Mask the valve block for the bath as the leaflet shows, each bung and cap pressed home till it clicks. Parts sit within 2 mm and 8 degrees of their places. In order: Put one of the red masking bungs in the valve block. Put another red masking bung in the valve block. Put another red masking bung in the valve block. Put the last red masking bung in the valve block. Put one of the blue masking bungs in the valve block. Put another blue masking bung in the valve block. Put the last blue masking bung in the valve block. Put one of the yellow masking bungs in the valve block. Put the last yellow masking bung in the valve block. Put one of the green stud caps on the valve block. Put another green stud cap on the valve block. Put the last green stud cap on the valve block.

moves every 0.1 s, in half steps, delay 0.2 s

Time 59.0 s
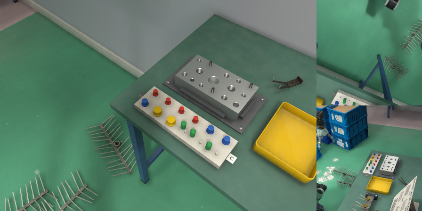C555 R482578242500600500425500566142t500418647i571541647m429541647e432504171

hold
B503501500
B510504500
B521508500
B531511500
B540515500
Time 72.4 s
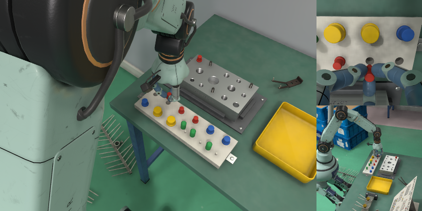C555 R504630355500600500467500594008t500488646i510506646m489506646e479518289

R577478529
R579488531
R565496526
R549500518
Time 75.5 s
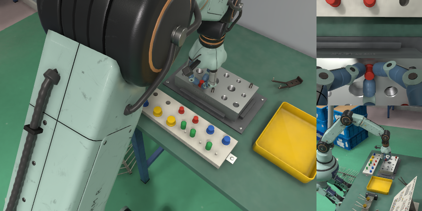C555 R528628364500600500467500594014t500485646i513507646m487508646e489527296

R463488458500488500500t500496501
R448500441500486500500t500496501m497502501
R443508435500488500500
R452516443498486501500
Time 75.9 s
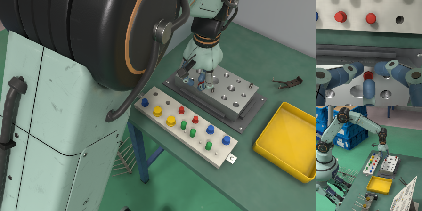C555 R522624357500600501462499592020t500482646i516509646m484509646e486522291

R464520459498486501500
R481514479
R494504492
hold
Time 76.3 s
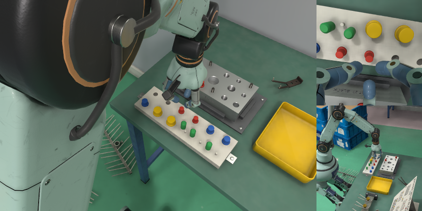C555 R512628346500600500453500588022t500481647i516509646m484510646e480516283

hold
R500522500
R499544498
R499544498
R500532500t500505500i496498500m504498500
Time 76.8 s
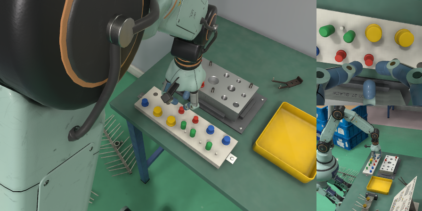C555 R512629346500600500453500588022t500481647i516509646m484510646e480516283

R500520500
R500512500t500505500m504497500
Rt500505500i496498500m504497500
Rt500505500i496498500m504497500
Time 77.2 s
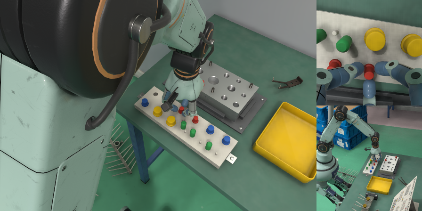C555 R512637346500600500453500588016t500484647i514508646m486509647e482518287

Rt500501500i496498500m502499500
Rt500502499i498499499m503498499
R500498500t500505497i494497496m507496496
R500486500t500509495i491495494m511494493
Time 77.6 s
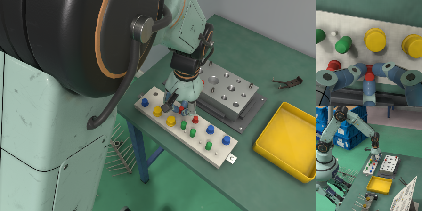C555 R512637346500600500453500588011t500487647i511507647m488507647e482518287

R501472502500498500500
R511460502500492500500t500508496m510494494
R528456504500486500500t500507497m509494495
R552460509500482500500
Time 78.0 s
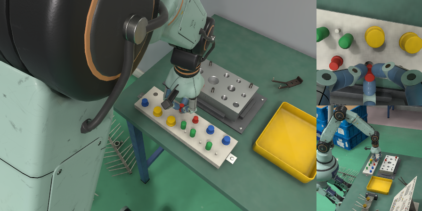C555 R512633346500600500452500588008t500489646i511506646m489507646e482517285

R571468514500480500500
R582478516500482500500
R585486516499482498500
R585492516499482498500
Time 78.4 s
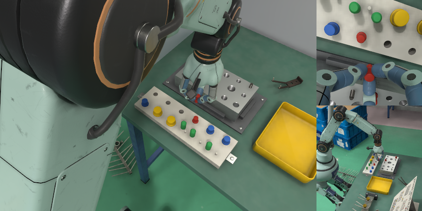C555 R525625348499600500440499580008t500488646i511506646m489506646e484518285

R586494515500482500500
R584498514502482499500
R578500514502482499500
R564500512500482497500
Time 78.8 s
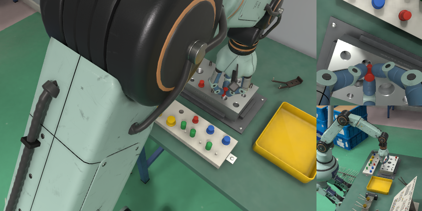C555 R544623351499600500430500571008t500488646i511506646m489506646e492524290

R550502510500484497500
R528502504502490499500
R508502501500496500500
hold
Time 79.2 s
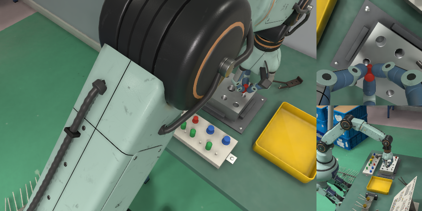C555 R557623354500600500421500562008t500488646i511506646m489506646e500532294

hold
R500510500
R500518497
R500520497t500508496i491495495m510493494
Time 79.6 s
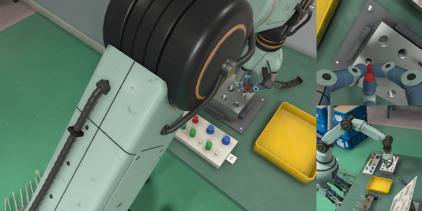C555 R557623354500600500421500561008t500488646i511506646m489506646e501532294

R500518500
R500518500
R498518501
R498522501
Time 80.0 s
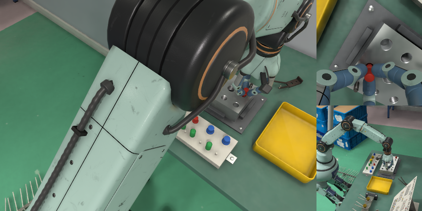C555 R557627354500600500421500561008t500488646i511506646m489506646e502533295

R498524501
R499524498
R500516500
R498506501
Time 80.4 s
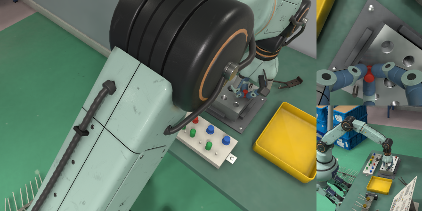C555 R557630354500600500421500561008t500489646i510506645m489506646e502534295

R498496501
R498496501
R500496500
hold
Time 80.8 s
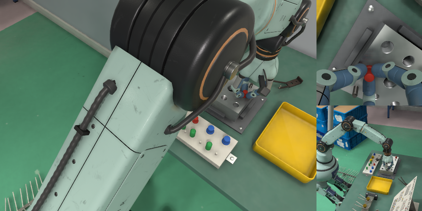C555 R557629354500600500421500561009t500488646i511506646m489506646e502534295

hold
R500500500t500507497i493496496m508496496
R500502500t500502499i498499499m503499499
R498496501t500499500i501501500m499500500
R498490501t500497500i503502500m497501500
R500478500t500497500m497502500
R496468498500502500500t500500499i500500499m500500499
R477476490500514500500t500496500i503501500m497502500
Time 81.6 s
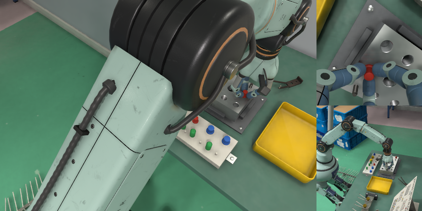C555 R557629354500600500421500561012t500486647i512507646m488507647e502534295

R457488480500524500500i503502501
R438494472500528500500t500496500
R426500466500530500500
R419504463498530501500m499501500
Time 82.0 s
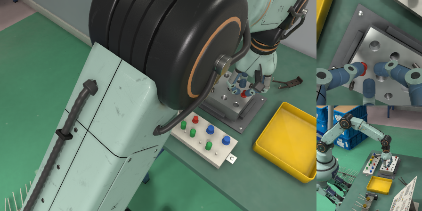C555 R552624352500600500427500568018t500482647i515508646m485508646e498529292

R421506465498530501500
R423508465498530501500
R427510467500530503500
R442514474501530502500
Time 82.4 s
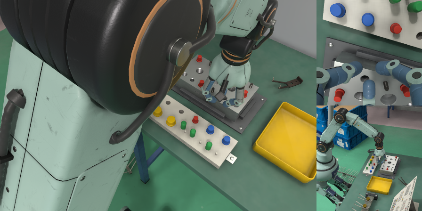C555 R533625343501600500447500585022t500481646i516509646m483509646e486517283

R458516481500528500500
R477510490498518501500
hold
hold
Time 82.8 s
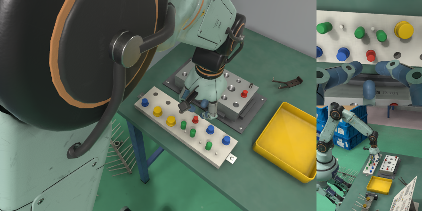C555 R522627338501600501465500594022t500481646i516509646m483510646e482514279

hold
R500522500
R501544502
R501546502
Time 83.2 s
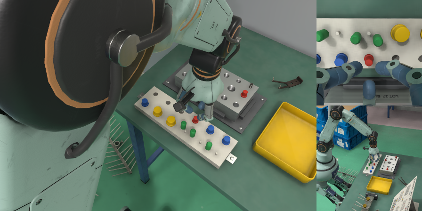C555 R521628338500600500467500594022t500481646i516509646m483510646e482514279

R500534500t500504500i496498500m504498500
R499520498
R500508500t500504500i496498500m504498500
R500504500t500504500i496497500m504498500
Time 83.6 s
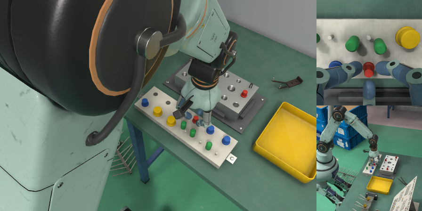C555 R521636338500600500467500594021t500481646i516509647m484509646e484517283

Rt500504500i496498500m504498500
Rt500504500i496497500m504498500
Rt500501500i498499499m502499499
R500498500t500504497i494496496m506496496
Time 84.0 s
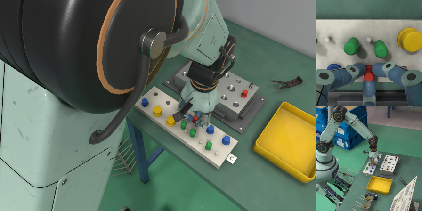C555 R521637338500600500467500594011t500486647i511506647m488507647e485517284

R500486500t500507496i490494494m510494494
R501470502
R509458508i491495495m508495495
R520456517
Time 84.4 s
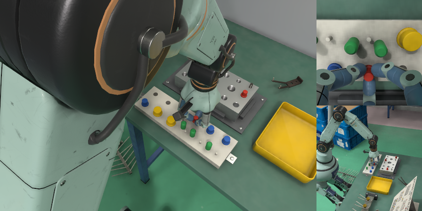C555 R521636338500600500467500594009t500487646i510506646m489506646e484517283

R540460533
R556464548
R564474554
R565482556
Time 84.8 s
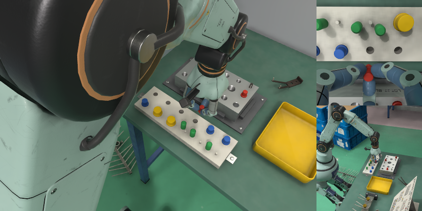C555 R526627342500600500467500594009t500487646i510506646m489506646e484517282

R565488556
R566492558
R564498557
R560502552
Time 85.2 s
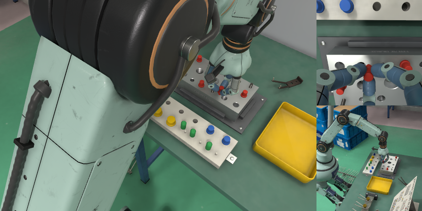C555 R542622355500600500467500594009t500487646i510506646m489506646e495528293

R550506543
R536510531
R519508515
hold
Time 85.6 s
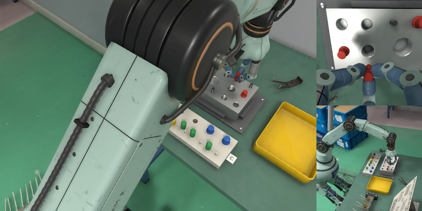C555 R553622365499600499467500594009t500487646i510506646m489506646e501537300

hold
hold
R500510503
R501520502
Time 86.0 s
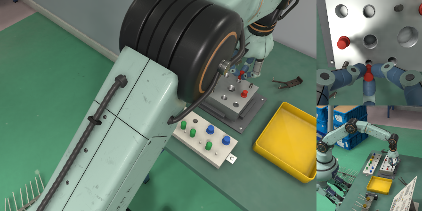C555 R556623367500600500467500594009t500487646i510506646m489506646e502540302

R501520502
R500516500
R500516500
R501520502
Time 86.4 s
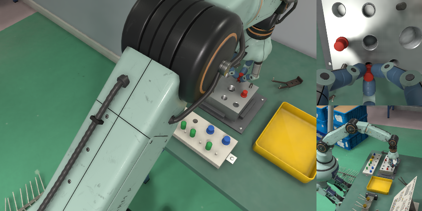C555 R556626367500600500467500594009t500487646i510506646m489506646e503541302

R501524502
R500526500
R500524500
hold
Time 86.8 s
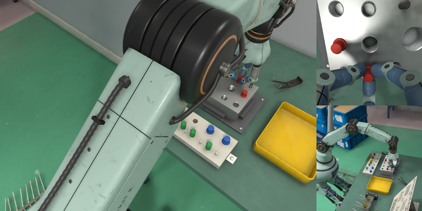C555 R556629367500600500467500594008t500487646i510505646m489506645e503542303

R501506502t500507497i491495495m509495496
R501498502
R501496502
hold
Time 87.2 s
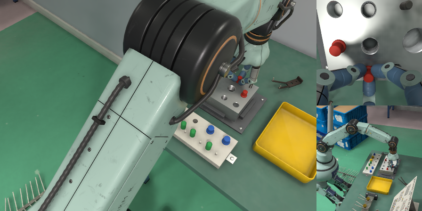C555 R556630367500600500467500594008t500487646i510506646m489506645e503542303

R500498500
hold
Rt500506497i493496496m507496496
R500502500t500502499i498499499m502499499
Rt500499500i501501500m499501500
R500498500t500497500i503502500m497502500
R500490500t500497500
R500478500
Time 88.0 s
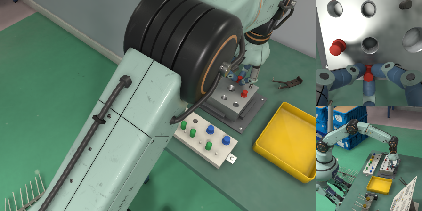C555 R556630367500600500467500594010t500486646i511506646m489506646e503542303

R498470497t500495500i505503500m495503500
R493474478i505503500
R485484454i505503501
R478490434m498501501
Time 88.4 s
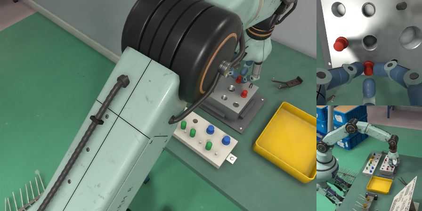C555 R556625367500600500467500594017t500482646i514508646m486508646e503541302

R474494422
R472498416
R472500416
R472502416
